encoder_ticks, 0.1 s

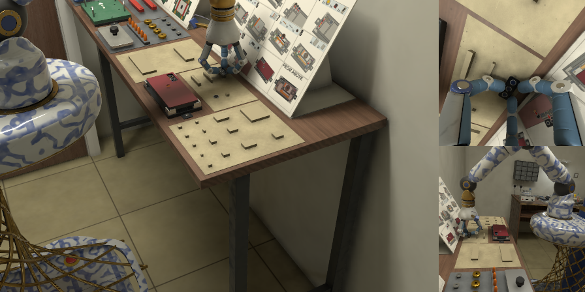R joints -19 49 -17 92 19 42 -6, 566 58 813, 0 -1 -100, 100 -1 0, 24, tips 0 -21 132, 16 10 131, -17 10 131. Torso joints 527. Base. Camera 36 -980 1436, 36 72 -60, 89 -45 -2
1834,2603,1853,3098,2260,2525,1976,24,0,-21,132,16,10,131,-17,10,131,527,0,0,2048

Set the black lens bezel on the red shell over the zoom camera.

1826,2576,1849,3122,2254,2528,1979,21,0,-20,132,16,9,131,-16,9,131,527,0,0,2048
